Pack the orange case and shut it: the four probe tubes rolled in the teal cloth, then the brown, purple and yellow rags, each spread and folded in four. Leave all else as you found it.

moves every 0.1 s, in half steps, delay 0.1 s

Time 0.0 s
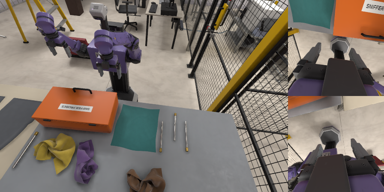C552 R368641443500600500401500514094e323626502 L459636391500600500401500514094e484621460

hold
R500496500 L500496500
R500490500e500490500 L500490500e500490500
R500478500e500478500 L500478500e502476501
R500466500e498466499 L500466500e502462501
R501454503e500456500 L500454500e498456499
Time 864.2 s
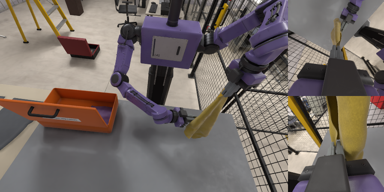C552 R581660338595529509510500400002e470647394 L585597330500600500471500596002e632544400

hold
hold
hold
hold
hold
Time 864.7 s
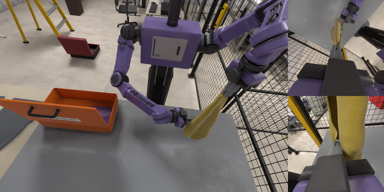C552 R581660338595529509510500400002e470647394 L585597330500600500471500596002e632544400

hold
hold
hold
hold
hold
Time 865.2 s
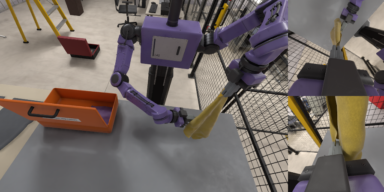C552 R581660338595529509510500400002e470647394 L585597330500600500471500596002e632544400

hold
hold
hold
hold
hold
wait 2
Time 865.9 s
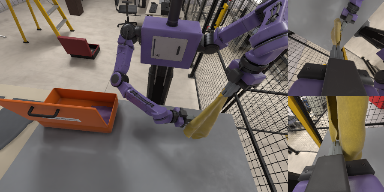C552 R581660338595529509510500400002e470647394 L585597330500600500471500596002e632544400

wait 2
R497498501 L501500503500498500500
R496498505501500503500 L503500504501494498500
R490498506502500505500 L505500504503488499500
R484496510501500507500 L508500506505482498500
R477494511502500510500 L511500510507476499500
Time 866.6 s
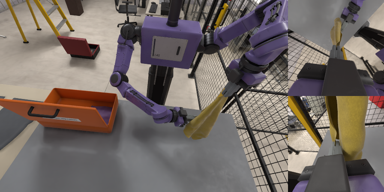C552 R580660339595531509510501400002e468646394 L586597330500600501466499594002e631544400

R474490516503500512500 L513500511509470500500e498496504
R472490517504500515500e468482498 L514500513510468498500e498496504
R472490517504500515500 L514502513510468498500
R472490517502500514500 L514504513510468498500
R472488517502502514500 L514504513510466498500
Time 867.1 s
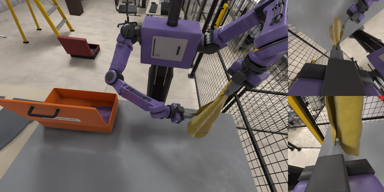C552 R574658342591540510509504400002e461642393 L589597333500600508445493583002e630543402

R472488517504502515500 L514504513510466498500
R472486516503502517500 L514502513510466498500
R472488516503500517500 L514504513510466498500
R473486518504500515500 L514504513510466498500
R473484518504500515500e477476498 L513506515510466498500
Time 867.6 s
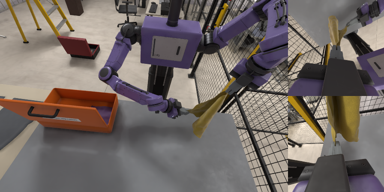C552 R567655346586551509507506400002e454635392 L592598336498599515425489565002e629541404

R472484517504500515500 L513508515510466498500
R472484516504500515500 L513508515510466498500
R472484516504502515500 L511508514510466498500
R476482517503502517500 L511508514510466498500
R474482516503502517500 L511510514510466498500
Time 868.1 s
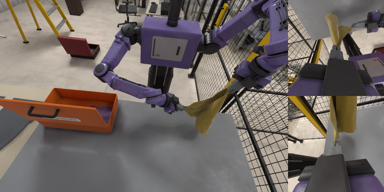C552 R561652350579560510505510401002e448628392 L595600339495597522410486542002e628540405

R474482516503500517500 L510510516510466498500
R474482516504500515500 L510510516510466498500
R477480515504500515500 L510510516510464498500e504496506
R477480515504500515500e490472497 L510510516510464498500
R477478515503502517500e493470497 L510512516510464498500
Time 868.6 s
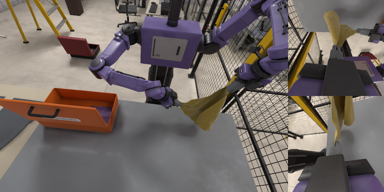C552 R556647354571569511503513401002e445620391 L597602342489596527402485515002e628539407

R476480517503502517500 L510514516510466498500
R476478517503502517500 L508512515510466498500
R477478515504500515500 L506514516510464498500
R479476516504500515500 L506514516510464498500
R479476516503500517500 L506514516510464498500
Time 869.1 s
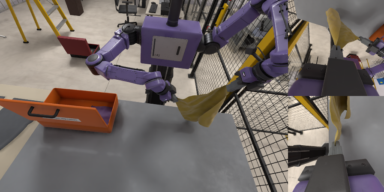C552 R550643357562578512500515401002e443613390 L599605346483594530402486486002e628538410

R480476515503502517500 L507514517512464499500e514502509
R480476515505502518500 L506514519512464499500e563526504
R480476515505502518500 L505516518510464498500e598546499
R481474515503500517500 L506516516510464498500e606558498
R483474516503500517500 L506518516510464498500e594562499
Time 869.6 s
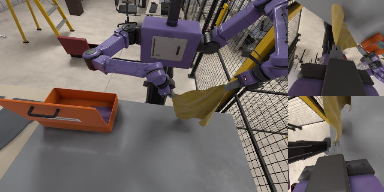C552 R545637361552585513496517402002e443604390 L600609350475591532410490458002e641544411

R481474515503500517500 L505518518512464499500e584564501
R480474515505502518500 L500518518510464498500e576564504
R481472515505502518500 L500516518510462498500e569566505
R484472514503502517500 L500518518510462498500e564568506
R486472515503502517500 L502518519512462499500e559572506
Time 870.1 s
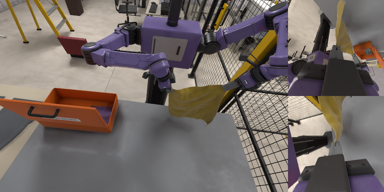C552 R542632364541590515493519402002e444597389 L601613353468590531423495436002e656556411

R486472515503502517500 L499520520512462499500e553574506
R486472515505502518500 L498520519512462497500e548576506
R484470514505500518500 L495520520512462497500e545576508
R487470514503500517500 L495520520510462498500e538576509
R489474513504502515500 L496518518510468498500e532568511
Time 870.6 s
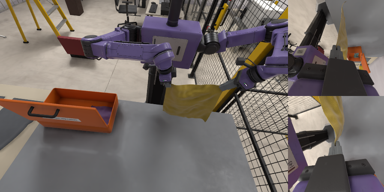C552 R538625367529594516489520403002e446588390 L601617358461587528446503416002e668572413

R492478512503502512500 L497514514507474499500e522558509
R494484508 L499510511505482498500e515542505
R496490505502500505500 L499506506503488499500e509528504
hold
L497500501
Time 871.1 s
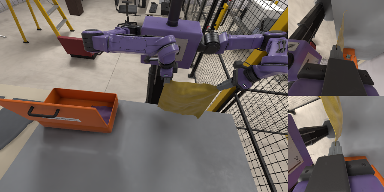C552 R537621369521596518487521403002e448582390 L600620361456587525463508407002e673585414

hold
hold
L500500500500498500500
hold
hold
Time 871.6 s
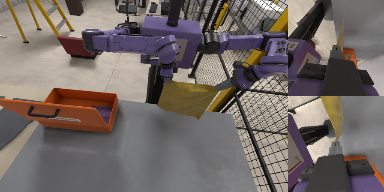C552 R537621369520596518487521403002e449581390 L600620361456587524464508407002e673585415

hold
hold
hold
hold
hold
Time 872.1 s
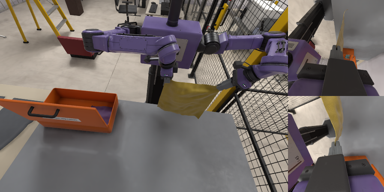C552 R537621369520596518487521403002e449581390 L600621361456587524464508407002e673585415

hold
hold
hold
hold
R499500506 L499500506502500501500
R501500512 L501500512e504520500
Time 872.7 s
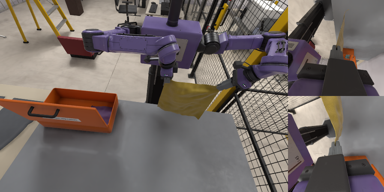C552 R537621369520596518487521403002e448581390 L600621361456587524464508407002e673585415

R502500523503500499500 L504500524504502500500e511538505
R503500535507500499500 L508500535504502500500e511554505
R505504549509500500500 L509502546508502502500
R505506558510500498500e491504505 L510506556508502502500
R505508563512500499500e492508503 L511508561510504503500
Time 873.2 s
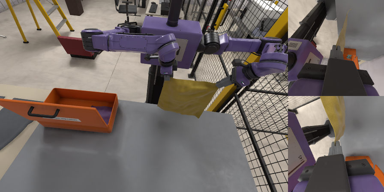C552 R537621375521596521487524404002e447581391 L601621366456585527463510407002e675594416

R506510561512502499500 L511510561510504503500e505572522
R507512559512500499500 L510512558513504502500e503552526
R507514554512500499500 L510516556513502502500e504532538
R507518554512500499500 L509520555512502499500e506518543
R507522554512500499500 L507524554512502499500e505510545
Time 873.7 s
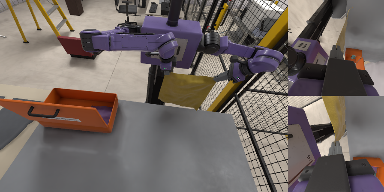C552 R539623389521593529487532406002e446583391 L603623379454582534461516409002e676610422

R508532553512500499500 L507530554512502499500e502512546
R505540549512500499500 L507538550512502499500e501516547
R504546538510500498500 L505546540510500498500e498514541
R502550528510500498500 L503552526510500498500e499506530
R502558514 L502558514e498504523
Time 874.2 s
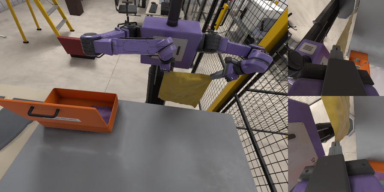C552 R540632401522590537487540409002e445589390 L605632392455579542461524411002e677614434

R500562504 L500562504e499504520
R500562500 L499560502
R500556500 L500556500
R499544493498500499500 L499544493498500499500
R497530483 L499532484496500498500
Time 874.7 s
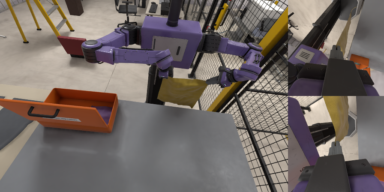C552 R541644402523589539487542410002e445595389 L605644393455578544461527412002e677615437

R494522466496500500500 L495520464496500500500
R491516449496500500500e503512499 L493514450496500500500
R489512435495500502500e501512498 L491512436496500500500
R490512429496500500500 L490512429495498502500
R490512429495500502500 L489512426495498502500
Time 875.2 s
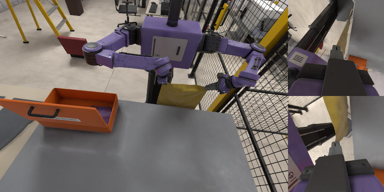C552 R539650393523590537487540409002e444599389 L604650385456579542460525412002e677612430

R491514431 L489514430495498502500
R491516436495502502500e507512495 L491516436494500499500
R491518440494502499500 L491518440493500501500
R490518442494500499500 L490518442493500501500
R492520443494500499500 L492520443
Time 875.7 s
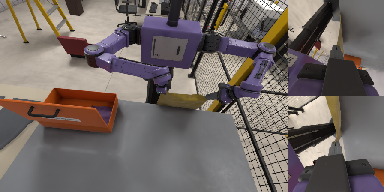C552 R537653377522592533487537408002e446601388 L602654368455580539460521411002e675601414

R492520443493500501500 L492520443495498502500
R491522445 L492522443493498501500
R491522445495500502500e511514492 L491522445
R492524447495500502500e512520493 L493524446494500499500e476478453
R492526447493500501500 L492526447495500502500
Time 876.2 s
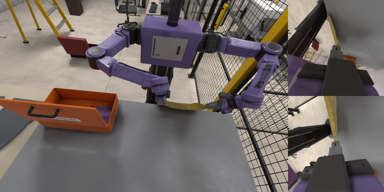C552 R535658365522593530487533407002e448603386 L600658356454582536460517410002e672597405

R494528448 L492528447493500501500
R493532450493500501500 L492532452493498501500
R494536453493500501500 L494534453
R493538454 L494536453493500501500
R493538454494500499500e516526494 L493540454493500501500
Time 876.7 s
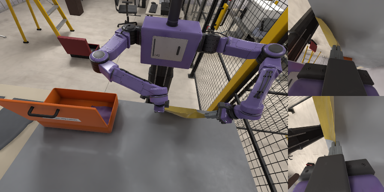C552 R534665353521594526487529405002e452606385 L599665345454583532460513409002e666593395

R493540454493502501500e515528496 L493540454493500501500
R493540454493502501500 L493540454494498499500
R493540454493500501500 L493540454494498499500
R493538454 L493540454
R494540457496500500500 L495540455495500502500
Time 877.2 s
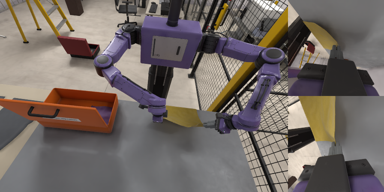C552 R532674343520595522486525404002e456612383 L597674334454584529460509409002e659594386

R494540457 L494540457e471524468
R494542457496500500500 L494542457496500500500e470526470
R494540457496500500500 L493542459e467528468
R493540454 L494540457496500500500
R492540456496502500500 L492538456
